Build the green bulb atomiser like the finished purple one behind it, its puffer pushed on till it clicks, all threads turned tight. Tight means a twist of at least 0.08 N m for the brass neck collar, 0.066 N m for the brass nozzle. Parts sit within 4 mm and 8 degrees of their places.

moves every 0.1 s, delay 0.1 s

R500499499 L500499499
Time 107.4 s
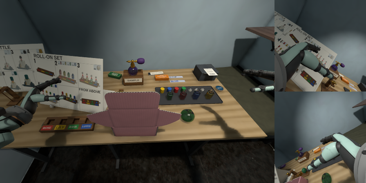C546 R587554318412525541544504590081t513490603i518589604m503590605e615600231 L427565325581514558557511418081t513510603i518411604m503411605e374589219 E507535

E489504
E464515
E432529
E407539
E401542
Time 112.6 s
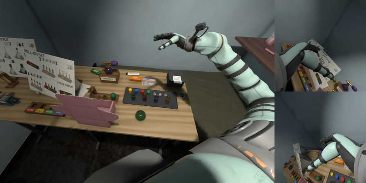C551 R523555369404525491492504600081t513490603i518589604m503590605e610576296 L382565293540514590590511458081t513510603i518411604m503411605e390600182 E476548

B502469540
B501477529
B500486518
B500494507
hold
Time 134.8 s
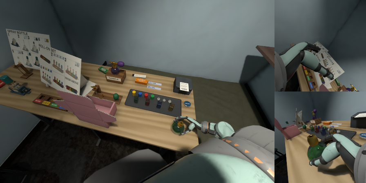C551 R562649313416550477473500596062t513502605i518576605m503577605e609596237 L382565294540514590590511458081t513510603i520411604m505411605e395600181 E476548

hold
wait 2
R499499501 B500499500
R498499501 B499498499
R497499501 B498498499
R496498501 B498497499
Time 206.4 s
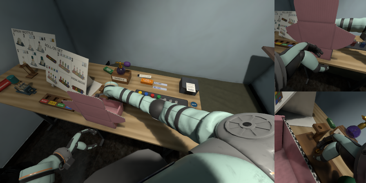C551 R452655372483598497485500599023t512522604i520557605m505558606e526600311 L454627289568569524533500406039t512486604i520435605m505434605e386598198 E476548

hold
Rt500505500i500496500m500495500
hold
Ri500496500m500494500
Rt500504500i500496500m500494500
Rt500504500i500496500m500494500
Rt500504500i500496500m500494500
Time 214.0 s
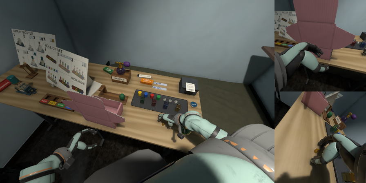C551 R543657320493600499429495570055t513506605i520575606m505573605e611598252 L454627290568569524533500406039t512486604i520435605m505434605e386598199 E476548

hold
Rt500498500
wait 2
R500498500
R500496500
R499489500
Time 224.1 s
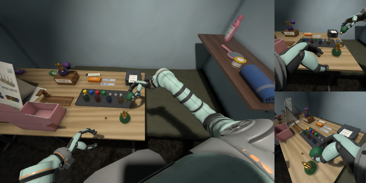C551 R493615344438563453459525588028t513516605i518557606m503558605e579606300 L453627290568570524533500406039t512486604i520435605m505434605e382598198 E476548

B480470485
B486479489
B492487494
hold
hold
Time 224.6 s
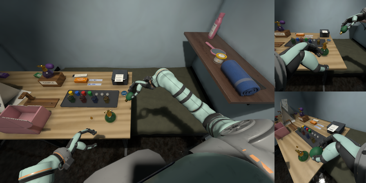C551 R493615344438564454459525588028t513516605i518557606m503558605e582606299 L453626290568570524533500406039t512486604i520435605m505434605e384597199 E476548

hold
hold
hold
hold
hold
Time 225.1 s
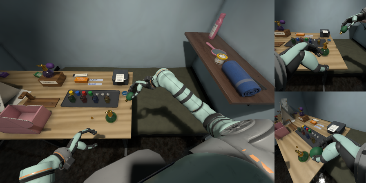C551 R494615344439564453459525588028t513516605i518557606m503558605e584606298 L454627289568569524533500406039t512486604i520435605m505434605e386598198 E476548

hold
hold
hold
R500501498498501502500 L499500504496498496500t500496500i500504500m500504500
R499505497496503504500 L498502510491495492500t500490500i500509500m500510500
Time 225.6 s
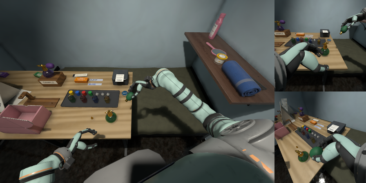C551 R494615344438563453460525588028t513516605i518557606m503558605e584606298 L454627290568569523534499406039t512486604i520435605m505434605e386598198 E476548

R498509498493504506500 L497503516486493488500t500488500i500512500m500512500
R497511498491505507500 L496504519483491485500t500489500i499511500m500512500
R497511497491505507500 L495504521482491484500t500498500i499502500m500502500
R497512496491505507500 L495504521482491484500t501490497i499505498m500505497
R497512495491505508500 L495505520482490484500t500499500i500502500m500502500
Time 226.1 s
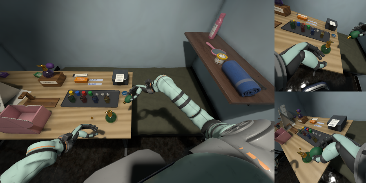C551 R492621343428548451463534587028t513516605i518557606m503558605e582611293 L452629300582555516542462417015t512475604i520447605m506447605e384598210 E476548

R497512495491506508500 L496505519483490484500t500498500
R497511496491506508500 L496505519483491484500t500502501i500499501m500499501
R497512496491505507500 L495505520482491484500t501489497i499505498m499505498
R497512496491505507500 L495505520482490484500t500500501i500501500m500501500
R496512496491505508500e489509484 L495505520482490484500t500497499i500503499m500503499
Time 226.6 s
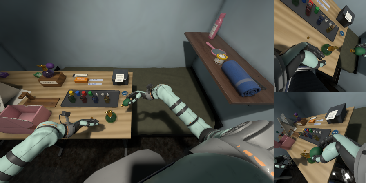C551 R489628341417528452466544583028t513516605i518557606m503558605e579616285 L450632311593533517536425445004t513468603i519451604m505451604e384596223 E476548

R496512496491505508500e488509485 L496505519482491484500t501491497i499506499m500506498
R496512495491506507500 L497505519482491484500t500503501i500499501m500499501
R494511494491505507500 L500505517483491485500i501497501
R492510494492505507500 L504505515484491486500
R490509494493505506500 L508505512485492487500
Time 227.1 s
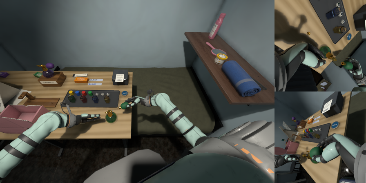C551 R486634339410507457467553578028t513516605i518557606m503558605e574620277 L449635322596511526516403480006t513469604i520451605m505451605e387596234 E476548

R490506495494504505500 L511504509487493489500m500499500
R492504496495502504500 L511502506491495492500
R494502496497501502500 L510501503494496494500
L506500501497498497500
hold
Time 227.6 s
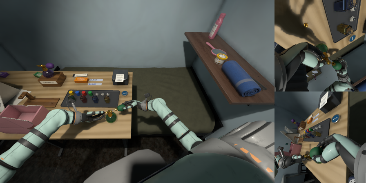C551 R482637337408497462467557575028t513516605i518557606m503558605e569622273 L454637326594500535500400500009t513471605i520450605m505450605e392598241 E476548

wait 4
R501499499
hold
hold
hold
R496498498500500501500 L504499501
R492498497500499501500 L507499502
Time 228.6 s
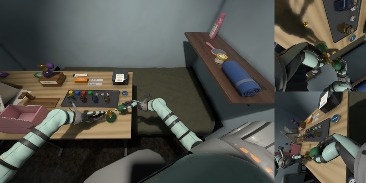C551 R482637337408497462467557575028t513516605i518557606m503558605e569622273 L454637327594500534500400500009t513471605i520450605m505450605e392598241 E476548

R492498497 L507498501500499500500
R494499497 L506498501
R495499497 L505499501
R496498497 L504499500
L503498500
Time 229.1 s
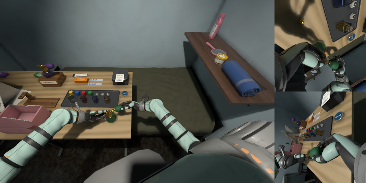C551 R478637336408496461466557575028t513516605i518557606m503558605e566622273 L457637328594500535500400500009t513472605i520450605m505450605e394599242 E476548

Ri498481493m501492497
hold
hold
Rt504533488i500478491m501490496 Lt500497499i500501500m500501500
Rt504534487 Lt501488496i499505498m500505498
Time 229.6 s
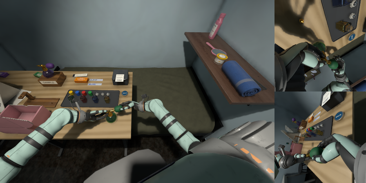C551 R478637336408496461466557575028t513516605i516557605m504558605e566623273 L458637328594500535500400500009t513472605i520450605m505450605e394599243 E476548

Ri500477491 Lt502479492i498510497m499509496
Rm500489496 L501499499i498509497
R499499499 Lt502481492i498507497m500508496
R497499498 L503500500t502480491i498507497m500508496
R496498498 L504500500t502479491i498508497m500509496
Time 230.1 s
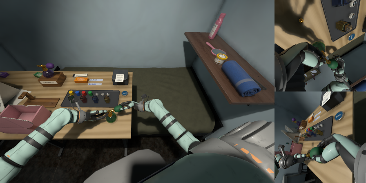C551 R477637336408496461466557575028t513517605i517557605m504558605e566623273 L458637328594500535500400500001t513467604i519454604m505453604e394599243 E476548

R495498497 L505499500t502481491i499507497m500507496
R495499497 L506499501t501483493i499506498m500506497
R494499496 L507499501t501485494i499504499m500505498
L508499501t501487495i499503499m500504499
R493498496 Li499502499
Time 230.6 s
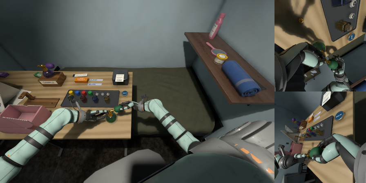C551 R477637336408496461466557575028t514517604i517557605m504558605e566623273 L458637328593500536500400500001t513468604i520455604m504454604e394599243 E476548

L508499502t501489496m501503499
hold
L508499501t501488496
R495499496 L507499501t501485494i499503499m500504498
R496499497 L505499500t501484494i499504499
R498499498 L503499500
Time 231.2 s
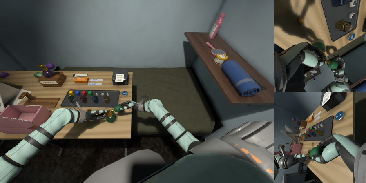C551 R477637336408496461466557575028t514516604i517556605m504557605e566623273 L458637328593500535500400500001t514468604i520455603m505454603e394599243 E476548

R500498498 L501499499m500505498
R501498499 L499499498
hold
R501499499 Lt500488495
R501499499 Lt500489496i499504498m500505498
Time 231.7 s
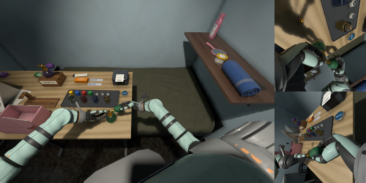C551 R477637336408496461466557575028t514517604i517557605m504558605e566623273 L458637328594500535500400500001t514467604i520454604m505453604e394599243 E476548

Lt500490496m500504498
Lt500491497i499503499
Rt503532489i500479492 L495499497500501501500t500495498i499502499m500502499
Rt502530490i500480493m500490497 L487499494501502502500t500499500i500500501m500500501
Ri499481493 L482498494504505506500t500501500i500499500m500499500
R500499499500500501500t503529490m500491496 L483496497507511513500t500503500i500498500m500497500
